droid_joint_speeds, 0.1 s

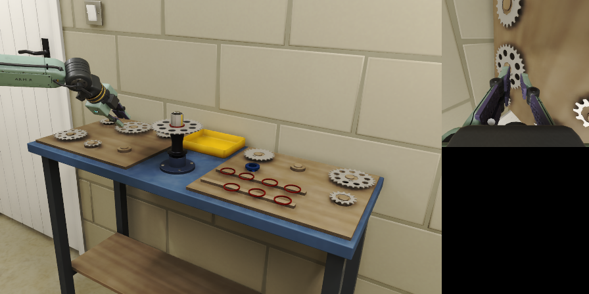R joints -59 98 96 92 -60 -52 34, 937 161 75, 71 12 -69, -68 -11 -72, 18. Torso joints 618. Base. Camera 83 -711 424, 81 47 -35, 51 -86 3

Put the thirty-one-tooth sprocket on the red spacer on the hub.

[0.02, -0.08, 0.05, -0.10, 0.05, 0.08, 0.04, 0.85, 0.000, 0.000, 0.000, 0.00]
